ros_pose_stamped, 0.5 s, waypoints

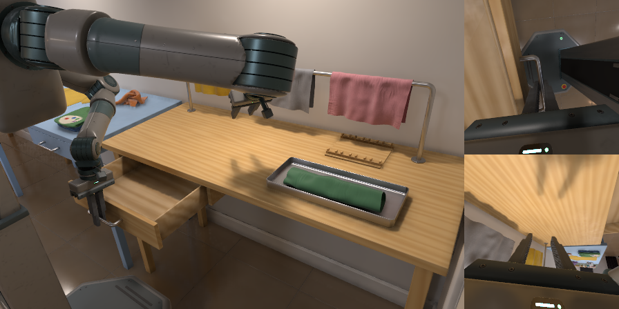R 607 -299 978, 43 61 -67, -82 58 0, 50. L 144 -24 713, -11 -1 -99, -99 -1 11, 12. Base. Camera -269 -960 1419, 68 56 -48, 60 -80 -8
right_pose: {position: {x: 0.6069, y: -0.2991, z: 0.9782}, orientation: {x: -0.420, y: 0.810, z: 0.186, w: 0.364}}
right_gripper: {position: 0.0497}
left_pose: {position: {x: 0.1445, y: -0.0242, z: 0.7128}, orientation: {x: 0.711, y: -0.701, z: -0.038, w: 0.041}}
left_gripper: {position: 0.0117}
base: {forward: 0.0000, left: 0.0000, turn_left: 0.000}

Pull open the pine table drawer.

right_pose: {position: {x: 0.6068, y: -0.2991, z: 0.9784}, orientation: {x: -0.420, y: 0.810, z: 0.186, w: 0.364}}
left_pose: {position: {x: 0.1418, y: -0.0237, z: 0.7123}, orientation: {x: 0.708, y: -0.703, z: -0.046, w: 0.046}}
left_gripper: {position: 0.0297}
base: {forward: 0.0003, left: -0.0006, turn_left: 0.000}
